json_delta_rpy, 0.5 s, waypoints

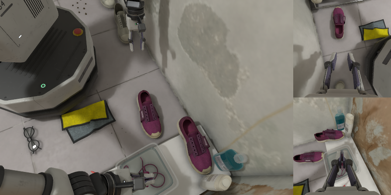R 685 -350 353, 67 35 -65, 47 -88 0, 2. L 475 139 298, 17 -36 -92, -86 -51 4, 32. Camera 648 -360 947, -8 40 -91, 95 32 5

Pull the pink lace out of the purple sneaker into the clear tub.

{"right": {"position": {"x": 0.4, "y": 3.0, "z": -55.2}, "rotation": {"roll": -2.5, "pitch": 4.6, "yaw": -2.9}, "grip": 0.00}, "left": {"position": {"x": -12.5, "y": 16.4, "z": 24.1}, "rotation": {"roll": -0.2, "pitch": -2.4, "yaw": 0.5}}}
